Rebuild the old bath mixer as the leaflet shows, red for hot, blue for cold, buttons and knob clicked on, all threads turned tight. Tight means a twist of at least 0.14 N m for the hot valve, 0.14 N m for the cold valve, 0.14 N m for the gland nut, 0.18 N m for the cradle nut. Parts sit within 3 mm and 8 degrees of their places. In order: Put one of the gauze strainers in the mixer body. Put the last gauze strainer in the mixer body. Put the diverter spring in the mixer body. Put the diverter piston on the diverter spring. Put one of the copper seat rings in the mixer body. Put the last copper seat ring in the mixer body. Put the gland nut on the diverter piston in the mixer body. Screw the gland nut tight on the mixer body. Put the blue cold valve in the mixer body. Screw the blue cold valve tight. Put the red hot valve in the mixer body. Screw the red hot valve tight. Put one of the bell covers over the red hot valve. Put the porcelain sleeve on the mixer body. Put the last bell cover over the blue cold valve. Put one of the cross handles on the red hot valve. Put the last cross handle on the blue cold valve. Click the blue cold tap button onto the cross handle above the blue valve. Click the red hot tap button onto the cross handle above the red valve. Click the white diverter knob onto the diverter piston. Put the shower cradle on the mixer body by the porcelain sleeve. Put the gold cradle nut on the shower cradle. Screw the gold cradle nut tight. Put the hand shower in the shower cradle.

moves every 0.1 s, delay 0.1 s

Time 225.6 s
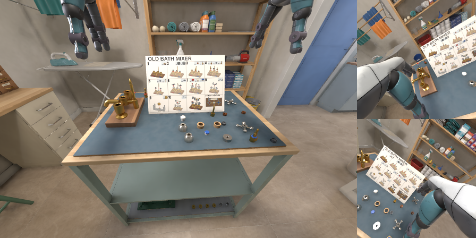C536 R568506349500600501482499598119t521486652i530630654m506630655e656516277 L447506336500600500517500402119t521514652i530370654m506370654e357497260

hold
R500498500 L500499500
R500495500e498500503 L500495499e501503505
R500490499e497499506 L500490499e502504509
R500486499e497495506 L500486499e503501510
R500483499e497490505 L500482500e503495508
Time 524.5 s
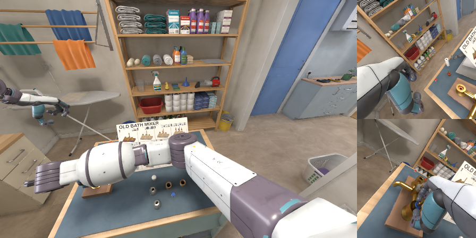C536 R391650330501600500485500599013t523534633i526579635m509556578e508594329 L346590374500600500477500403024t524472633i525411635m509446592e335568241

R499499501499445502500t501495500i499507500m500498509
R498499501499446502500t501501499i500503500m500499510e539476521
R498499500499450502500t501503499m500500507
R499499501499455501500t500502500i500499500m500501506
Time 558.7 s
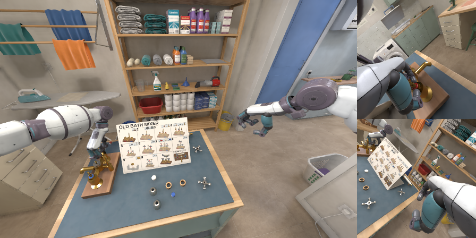C536 R584593353498600500441499581018t524531633i526585635m509555592e672543244 L385648365502600500507499600009t524465634i526424635m509445579e362559292

L502500500500499502500t500497499i500503499m500499500
L502500500500498502500t500501500i500499500m500501500
L502500500500494501500m500501500
L502500501500476501500t500501500
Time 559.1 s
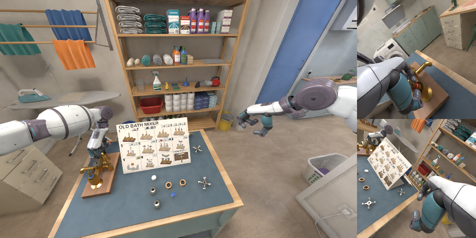C536 R584593353498600500441499581018t524531633i526585635m509555592e672543244 L385648365501600500505500600011t525466634i526423635m509445579e362559292

L501500502500457501500t500501500i500499500e494508492
L499501502500446500500t499504500i499497500
L498500502500444500500t500507501i499492499m500500505e481507476
L498500501500443499500t500505499i499492499m500500507
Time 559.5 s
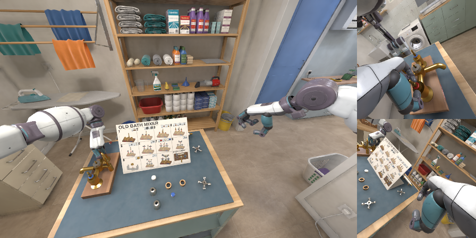C536 R584593353498600500441499581018t524531633i526585635m509555592e672543244 L385648366500600500449500586015t524468634i526421636m509445579e359562289

L498499501501443499500t500501499i500495500m500499509e471502461
L497499501501443499500t500498499i500499500m500500508
L497499501501443500500t500496500m500500506e469496450
L497501500501443499500i500501500m500500504
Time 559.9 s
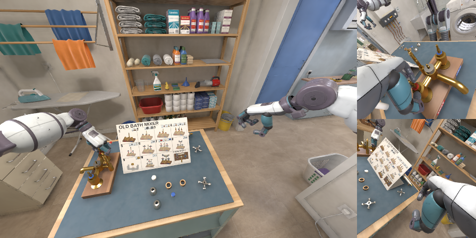C536 R584593353498600500441499581018t524531633i526585635m509555592e672543244 L385648367499600499403499524020t524471633i526414635m509446590e349564275

L498500500502444499500t500499500i500501500e472491446
L498500499502448499500t500501500i500504500
L499499499502455499500i501508501
L499499499502471499500t500501500i500504500
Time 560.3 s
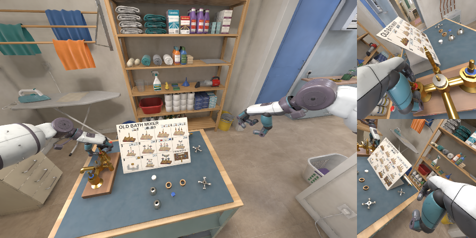C536 R584593353498600500441499581018t524531633i526585635m509555592e672543244 L384649367499600498413499451018t524469633i526417635m509445592e339561257

L500499500t500495499i500502499m500500499
L501500501502511500500t500499500i500501500m500500501e502501506
L501501501501530500500t500496500i501504500
L502500501500545499500t500494501
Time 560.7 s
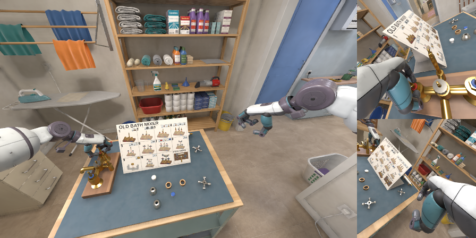C536 R584593353498600500441499581018t524531633i526585635m509555592e672543244 L383648367500600500416500446014t524467633i526421635m509445593e336559251

L503501501499553499500t500496500i500501500e522512547
L503501500499557500500t500498499i500503499m500500499
L503500500499558500500t500494496i501508496m500500496e531504555
L503500500499558501500t501489495i502513494
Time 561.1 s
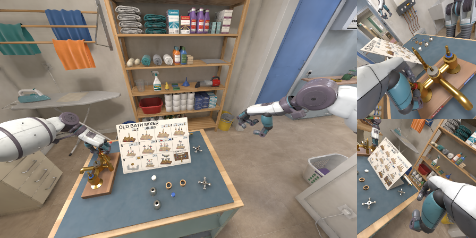C536 R584593353498600500441499581018t524531633i526585635m509555592e672543244 L384648366501600502401501516011t524465633i526423635m509445593e344563267

L503500499499558501500t501488495m500500496e533497549
L503499499499558501500t501486495i503514494m500500496
L503499499498558502500t501489496i502511496e527493536
L502499498499558502500t500496498i500504498m500500501
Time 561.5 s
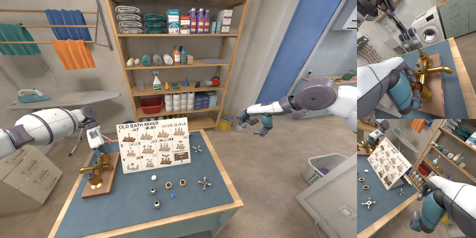C536 R584593353498600500441499581018t524531633i526585635m509555592e672543244 L385648366502600502443500582009t524465633i527424635m509445587e356564284

L502499499499556502500t500500499i499500500m500500503e516488520
L502499499499540502500t500501500i500499500
Lt500502500i500499500
L501501500499487501500i500500499
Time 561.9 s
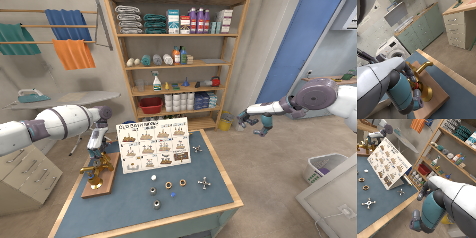C536 R584593353498600500441499581018t524531633i526585635m509555592e672543244 L385648365501600501504499600011t525466633i526422636m509445589e361560292

L500501502499461501500t499503500i499498499e496508494
L499501502499446501500t499505501i499495499
L498500502500443500500t500504500i500496500e482508478
L498499502500443500500t500501499i500496500m500500502
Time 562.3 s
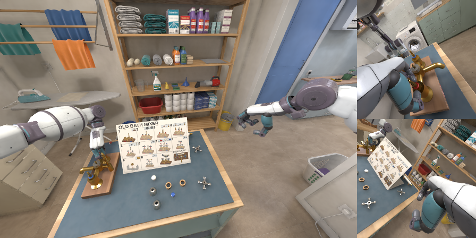C536 R584593353498600500441499581018t524531633i526585635m509555592e672543243 L385648366499600500453500588017t524470634i526419634m509445590e360562290

L498499501501442500500t500498499e472503461
L498500501501442499500i499498501m500500502
L497500501501442499500m500500502e467497448
L497500500501442499500
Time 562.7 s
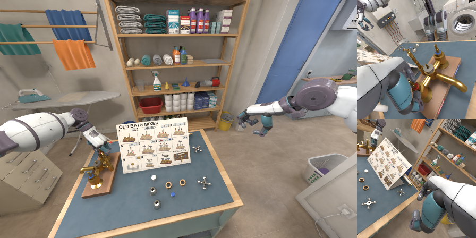C536 R584593353498600500441499581018t524531633i526585635m509555592e672543244 L384649367499600499404499527018t524469633i526416635m509445592e350564277

L497499500502443499500t500499501i500502500e470490445
L498498500502447499500t500500501i501505500
L499499499502453499500i501505500
L500499499502468499500i501505500
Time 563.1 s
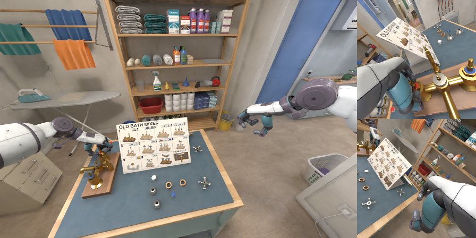C536 R584593353498600500441499581018t524531633i526585635m509555592e672543244 L384648367499600498412499453016t524469634i526419636m509445593e339561257

Li501505500
L501500500502509499500t500496499i500503499m500500499e501501504
L501502500501528500500t500498500i500501500m499500500
L501501501500543500500t500496500
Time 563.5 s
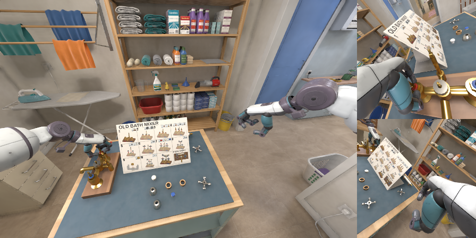C536 R584593353498600500441499581018t524531633i526585635m509555592e672543244 L384648367500600500417500445012t524467633i527423635m509445593e336559251

L502501501500552500500t500499500i500501500e522512546
L503500500500557499500t500494497i501507497m500500498
L503500500499558500500t501489495i502512494m501501496e531505556
L503501499498558501500t501486494i503514493
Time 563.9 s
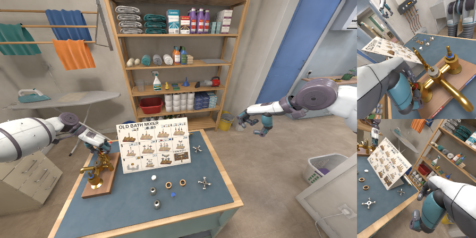C536 R584593353498600500441499581018t524531633i526585635m509555592e672543244 L384648367501600502401501514010t525465633i526424635m508445592e344564266

L503499499498558501500t501487495m500500496e533498550
L502499499499558501500t501486495i502513494m500500496
L502499499499558502500m500500496e528492536
L502499498499558502500m500500496
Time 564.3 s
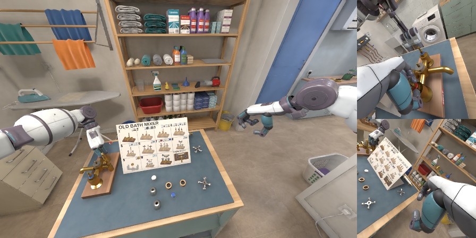C536 R584593353498600500441499581018t524531633i526585635m509555592e672543243 L385648366502600502433500575009t524465633i527424635m509446587e355564284

L502499499499557502500e517488521
L502499499499542502500m500500496
L502499500499522502500
L502499500499508502500m500500497
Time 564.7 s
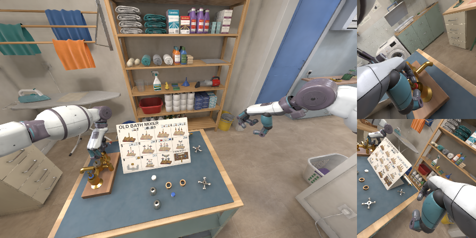C536 R584593353498600500441499581018t524531633i526585635m509555592e672543244 L384649365501600501504499600009t525465634i527425635m509446582e361560292

Lm500499498
hold
hold
L502500500500499500500t501492497i502508497
L502500500500498500500t500499500i500502500
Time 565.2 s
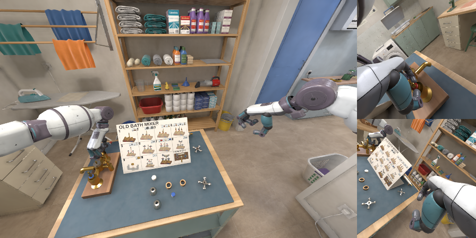C536 R584593353498600500441499581018t524531633i526585635m509555592e672543244 L384649365501600500508500600009t525465634i526424635m509445579e362560292

L502500500500497501500t500501500i500499500
L502500501500494501500
L502501501500477501500t500501499i500499499
L501501502500457501500t500501500e494508492
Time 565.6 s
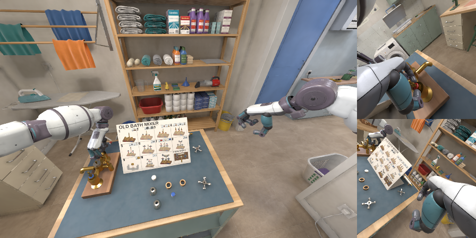C536 R584593353498600500441499581018t524531633i526585635m509555592e672543244 L385649365501600500503500600011t525466634i526423636m509445579e362560292

L499501502500446500500t499505500i499496500
L498499502500444500500t500506500i499491500m500501506e481506477
L498500501500443500500t499505500i498491500m500500507
L498499502500443500500t500501500i500496500m500500507e472502461
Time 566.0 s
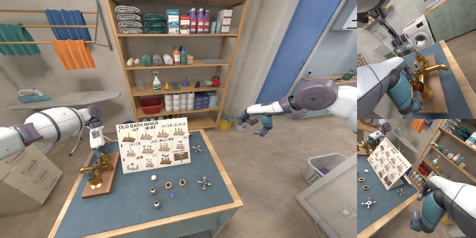C536 R584593353498600500441499581018t524531633i526585635m509555592e672543244 L385649366499600500441500581018t525470634i526419635m509445580e358564287

L497499501501443499500t500498500m500500507
L497499501502443499500t500496500i500502500m500501506e468496449
L497500500502443499500m500500505
L497499500502444499500t500499500i500502500e472490446
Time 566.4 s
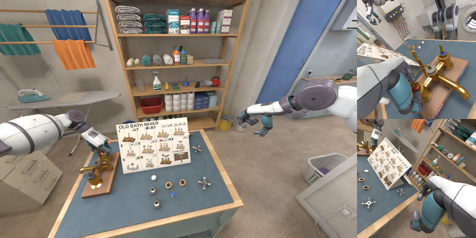C536 R584593353498600500441499581018t524531633i526585635m509555592e672543244 L384649367499600499401499514020t524470633i526414635m509446590e346564271

L498500499502448499500i501505500
L499499499502455499500t500501500i501505500
L500498500502470499500i501505500
L500499500502488499500i500505500
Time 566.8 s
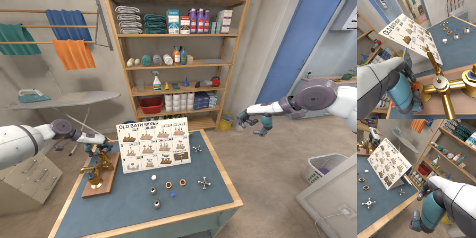C536 R584593353498600500441499581018t524531633i526585635m509555592e672543244 L383649367499600499416499445016t524469634i526419635m509445593e337560253

L501500501502511499500t500499500i500502500e502501506
L501501500501530500500t500495499i500503499m500500499
L501500501500545500500t500497500i500501500m500500501
L502500501499553500500t500495500e523512548
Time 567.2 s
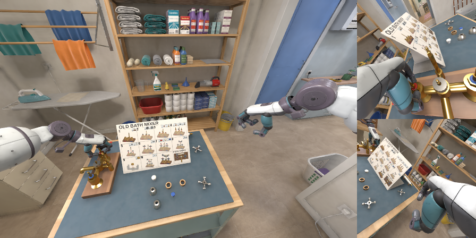C536 R584593353498600500441499581018t524531633i526585635m509555592e672543244 L383649367500600501413500452014t524468633i526422635m509445593e337560254

L503500500499557499500t500498499i501503499m500501500
L503500500499558500500t500493497i501508496m500500497e531505555
L503501499499558501500t501488495i503513494m500501496
L502499499499558501500t501487495i502513494m500501496e533498549
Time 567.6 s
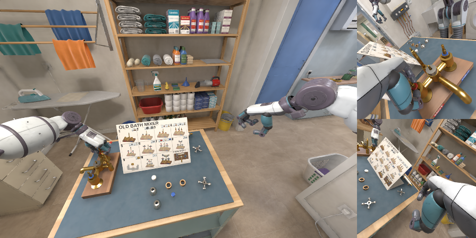C536 R584593353498600500441499581018t524531633i526585635m509555592e672543244 L384649367501600502403501525010t524466633i526423635m509446592e347565272

L502499499498559501500t501486495i502513494m500500496
L502499499499559502500t501489496i501510496m500500497e527492536
L502499498499558502500t500496498i501504498m500500501
L502499498499556502500t500501500i501500500m500500503e514487520
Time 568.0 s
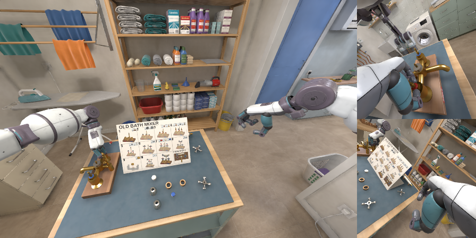C536 R584593353498600500441499581018t524531633i526585635m509555592e672543244 L385649366502600502452499588009t524465633i527424635m509446587e358564287

L502499499499540502500i501499500
Lt499502500
L501499500499486502500i500500499
L500500502499460501500t499503499i499498499
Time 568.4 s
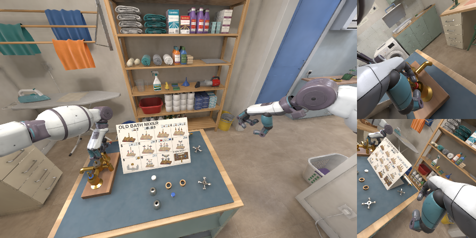C536 R584593353498600500441499581018t524531633i526585635m509555592e672543244 L385649365501600501505499600012t525466634i527422635m509446590e361560292

L499501502499446500500t500505499i499495499e490510486
L498501502500443500500t500503500i499496500
L498499502500443500500t500501500i499496500m500500501e477504470
L498500501500443500500t500498501i499497501m500500502
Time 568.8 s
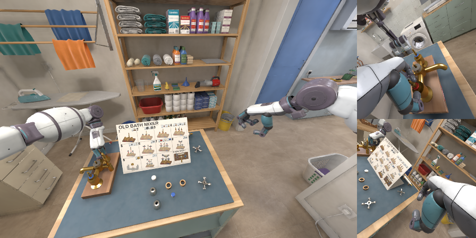C536 R584593353498600500441499581018t524531633i526585635m509555592e672543243 L385649366500600500444500583018t524471633i526419634m509446590e358564287

L498499501501442499500e469500455
L498500501501442499500m500500502
L497499501502442499500e468494445
L497501499502443499500t500498499i500501500
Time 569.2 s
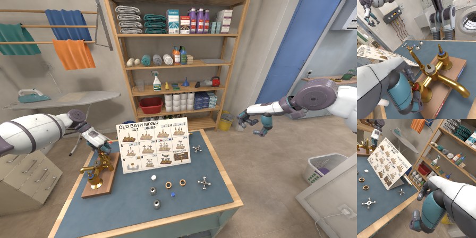C536 R584593353498600500441499581018t524531633i526585635m509555592e672543244 L384649367499600499402499517018t524469634i525416635m509446592e347564272

L497499499502447499500t501499499i501505500
L499498499502453499500e481486458
L500498499502468499500i500501500
Lt500496499i500502499m500500499
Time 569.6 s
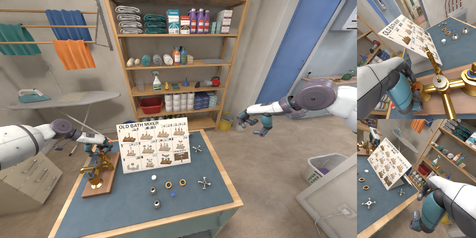C536 R584593353498600500441499581018t524531633i526585635m509555592e672543244 L383649367499600498412499453015t524468633i526418635m509446593e338560253

L501501500501509499500t500499500i500501500m500499500
L501501501501528500500t500497500i501505500
L501501501501544500500t500496501e515512535
L502500501500553500500t500498500i500502499
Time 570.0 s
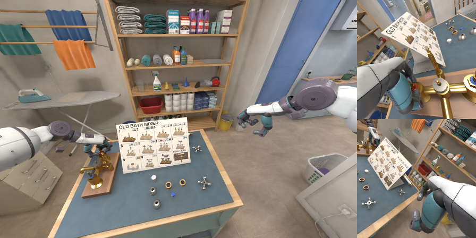C536 R584593353498600500441499581018t524531633i526585635m509555592e672543244 L383649367500600500413500450012t524466633i526421635m509446592e337561253

L503500501499557500500t500494498i501506497m500500497e527509554
L503501500499558500500t501489495i502511494m500501496
L503500500499558500500t501487495i502512494e533502554
L503499499498558501500t501486495i502512495m500500496
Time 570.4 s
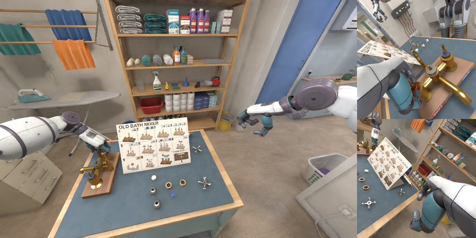C536 R584593353498600500441499581018t524531633i526585635m509555592e672543244 L384649366501600502403500524010t525465633i527423634m509445590e347565271

L503499499498558502500m500500496e532495544
L503499499499558501500m500500496
L503499499499558501500m500500496e522490528
L502499498499557502500
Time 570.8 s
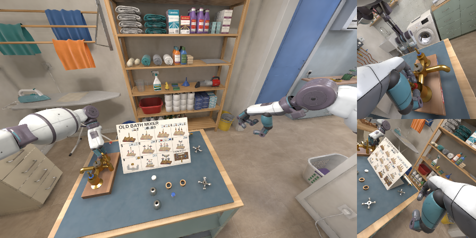C536 R584593353498600500441499581018t524531633i526585635m509555592e672543244 L384649366501600502441499581009t524464633i527424635m509446586e358564287

L502499499499542502500t501486494m500500496
L503499499499522502500
L502499500499508501500m500499497
hold
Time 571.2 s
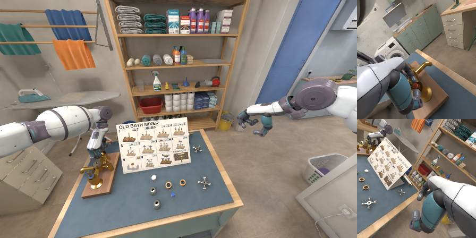C536 R584593353498600500441499581018t524531633i526585635m509555592e672543244 L384649365501600501505499600009t525464633i527424635m509446581e361561292

hold
hold
L501499500500500500500
hold
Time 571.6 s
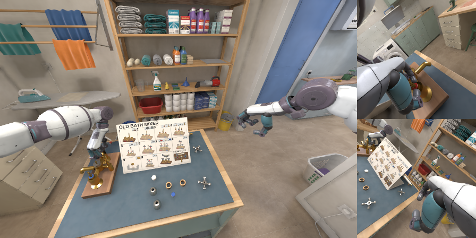C536 R584593353498600500441499581018t524531633i526585635m509555592e672543244 L384649365501600500507500600009t525464633i527424635m509445580e362561292

hold
hold
L502500500500499501500t501490496i501508496m500500499
L503500500t500497499i500503499m500500499
L503500500500498501500t500501500i500499500m500500501
